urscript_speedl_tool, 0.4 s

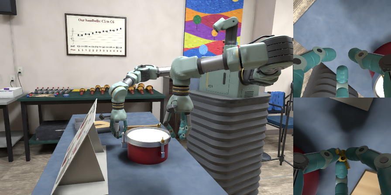R -144 399 1034, 0 100 0, 0 0 100, 9, tips 0 -12 145, 12 7 146, -10 5 144. L 124 266 715, 0 100 0, -100 0 -3, 21, tips 0 19 147, 16 -9 146, -17 -9 147. Base. Camera 462, 0 18 98, 100 -2 0

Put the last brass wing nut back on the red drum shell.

speedl(in_tool([-0.039, -0.106, -0.164, 0.00, 0.00, -1.52]), a=5) # right
rq_move(255) # right
set_thumb([0.000, 0.000, 0.000]) # right
set_index([0.000, 0.000, 0.000]) # right
set_middle([0.000, 0.000, 0.000]) # right
speedl(in_tool([0.000, 0.000, 0.000, 0.00, 0.00, 0.00]), a=5) # left
rq_move(216) # left
set_thumb([0.000, 0.000, 0.000]) # left
set_index([0.000, 0.000, 0.000]) # left
set_middle([0.000, 0.000, 0.000]) # left
set_base([0.000, 0.000, 0.000])
